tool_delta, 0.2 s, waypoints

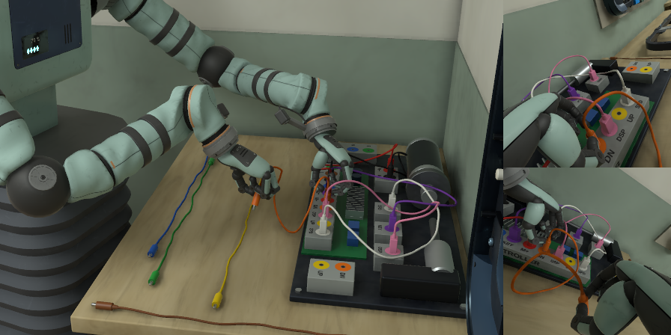R 17 554 1131, 11 97 23, 87 1 -48, 3, tips 15 27 91, 16 47 93, 5 38 53. L 146 577 1193, -22 92 -34, -81 2 58, 7, tips 15 -25 90, 15 -54 92, 5 -36 62. Base. Camera 1484, 0 40 92, 100 -1 0

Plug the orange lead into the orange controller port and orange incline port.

R499500499500500500497t502520488i504482486m500500500 L501500498498483499501t499500500i500500500m500499500 B500500500
